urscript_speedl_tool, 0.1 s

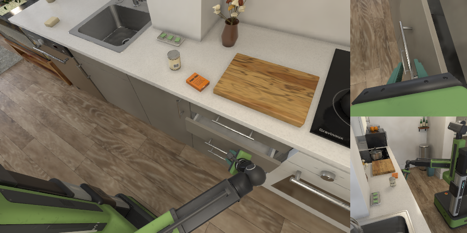R 179 885 285, -12 82 55, 49 -44 76, 37. Camera 1544, -10 85 52, 99 11 0

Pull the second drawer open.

speedl(in_tool([0.000, 0.000, 0.000, 0.00, 0.00, 0.00]), a=5)
rq_move(170)
